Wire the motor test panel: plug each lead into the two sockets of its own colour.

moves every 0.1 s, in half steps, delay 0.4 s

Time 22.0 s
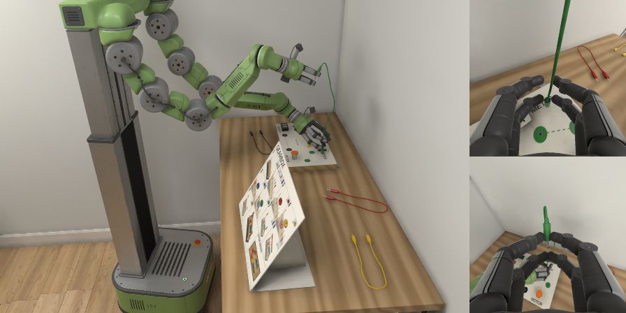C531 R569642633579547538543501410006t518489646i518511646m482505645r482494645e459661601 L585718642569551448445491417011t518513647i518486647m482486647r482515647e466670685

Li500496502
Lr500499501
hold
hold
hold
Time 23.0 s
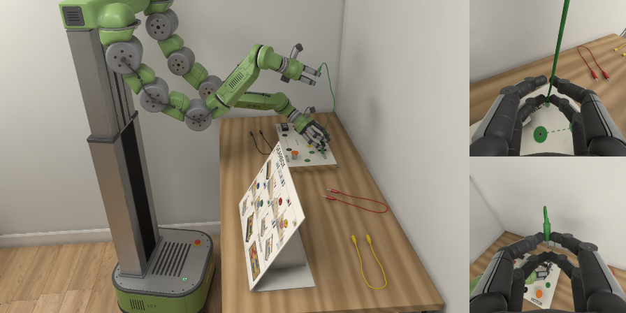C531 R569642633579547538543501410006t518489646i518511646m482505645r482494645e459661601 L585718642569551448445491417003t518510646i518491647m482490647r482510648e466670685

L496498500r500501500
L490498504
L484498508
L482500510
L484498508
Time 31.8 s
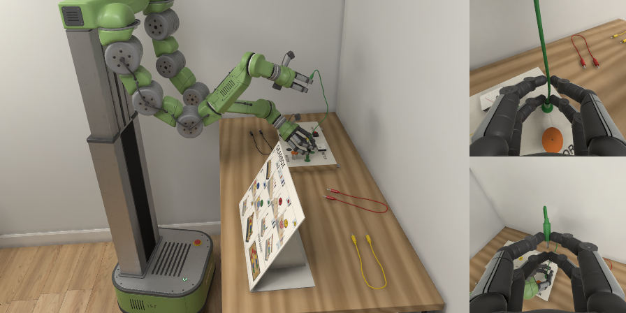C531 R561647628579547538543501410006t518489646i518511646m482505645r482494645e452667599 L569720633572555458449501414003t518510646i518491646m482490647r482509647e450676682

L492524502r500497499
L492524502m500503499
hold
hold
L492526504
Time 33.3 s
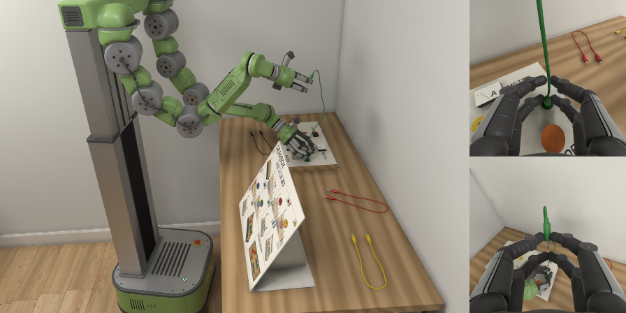C531 R561647628579547538543501410006t518489646i518511646m482505645r482494645e452667598 L568725634572555458449501414003t518510646i518491646m482488647r482512647e450677682

Lr500503501
L498498500m500499501r500500501
L492492504
L484482508
L472470514
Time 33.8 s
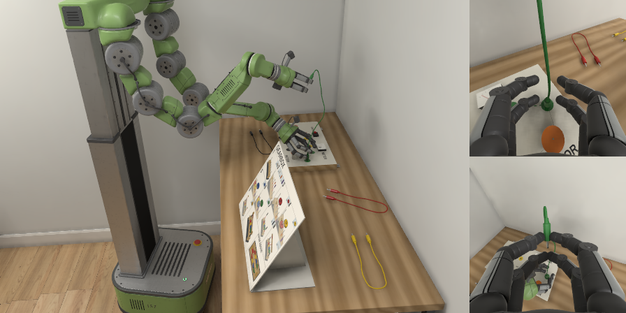C531 R561647628579547538543501410006t518489646i518511646m482505645r482494645e452667599 L568723633573554458449501414028t518522647i518478646m482478646r482523646e450677683

R494498502 L462458516
R482502516500492498500 L454452517
R466508532500484496500 L452452513
R447512545506470490500 L462462508
R433516545512458482500 L474474508500498500500
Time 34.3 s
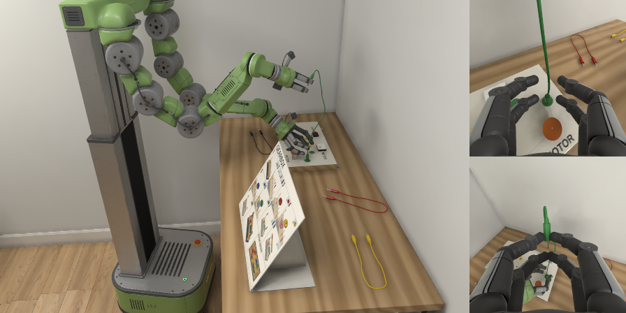C531 R562647628579547538543501410006t518489646i518511646m482505645r482494645e452667599 L564718636573554458449501414029t518522647i518477646m482478646r482522646e446677684

R444522525522462472500 L488478526500494500500
R468530502528476464500 L497476550500490500500
R496556494526494468500 L503466580500484500500
R514582502520504478500e462520496 L505458602500480500500e486504512
R518602522514506486500e464520504 L509450612500476500500
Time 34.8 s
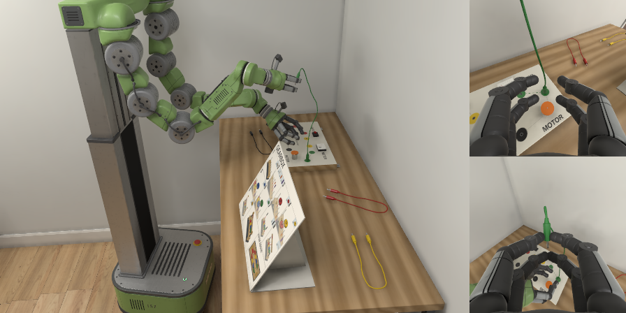C531 R550650638572537559563500423006t518489646i518511646m482505645r482494645e444672597 L555708639573554459450501413029t518522647i518477646m482478646r482522646e436679687

R514608538508504492500e478516508 L511448614500476500500
R511608552504500496500 L513442610498480502500
R507600560502496498500 L517432598494486504500
R503592560500494500500 L525422564490500508500
R501580556498494500500 L526416522488518510500
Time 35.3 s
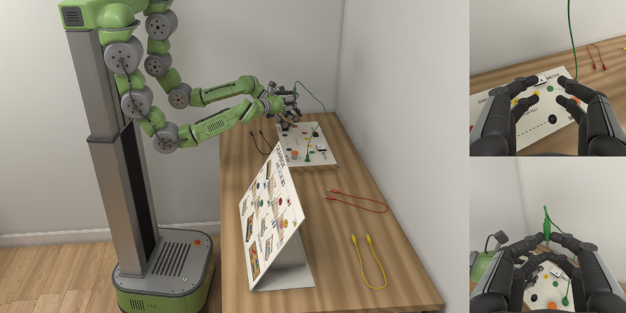C531 R551669641575510566566499425006t518489646i518511646m482505645r482494645e429680595 L557698663579554471465501406029t518522647i518477646m482478646r482522646e432679690

R499560546500494500500 L512424470490540506500
R498542534500494500500 L489440434492556500500
R496520518 L461468432496554496500
L441490453498544494500
L442508475500526496500
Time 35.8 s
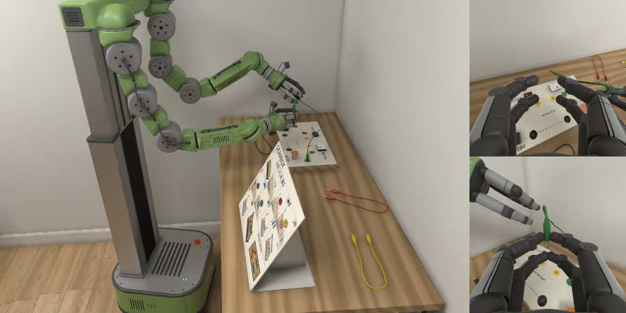C531 R553693656572509569569499427006t518489646i518511646m482505645r482494645e431681599 L562679680575556465464491407029t518522647i518477646m482478646r482522646e443675693

L456510493500512496500
L476508500
L492504500
R500500498
hold
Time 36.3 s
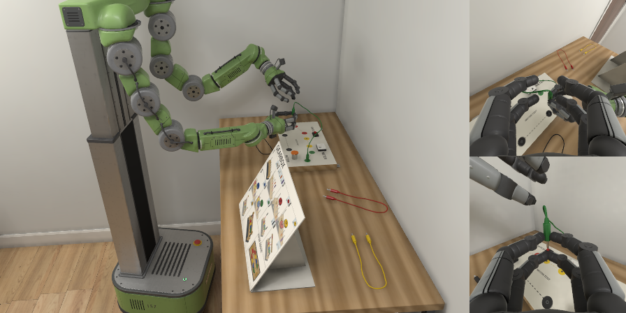C531 R552697659571509570570499429006t518489646i518511646m482505645r482494645e433681600 L552674667559553440433491427029t518522647i518477646m482478646r482522646e446672695

hold
hold
L504504492
L512514484
L520520476500500498500
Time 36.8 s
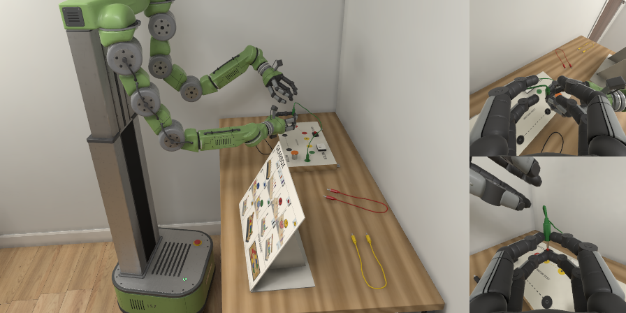C531 R553697659571509570570499429006t518489646i518511646m482505645r482494645e433680600 L550675667559553439432491427029t518522647i518477646m482478646r482522646e443673695

L522522474
L518518478500500498500
L510514484
L502506490500500498500
hold
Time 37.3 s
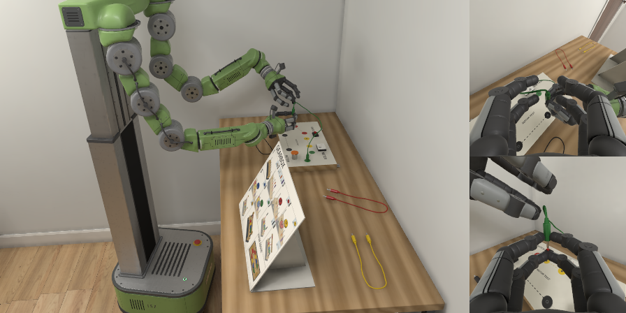C531 R552697659571509570570499429006t518489646i518511646m482505645r482494645e433680600 L553678664559553439432492427029t518522647i518477646m482478646r482522646e444673694

hold
Lt500497500i500502500m500502500r500498500
Lt500495500i500504500m500505500r500496500
Lt500495500i500504500r500496500
Lt500495500i500504500m500505500r500496500
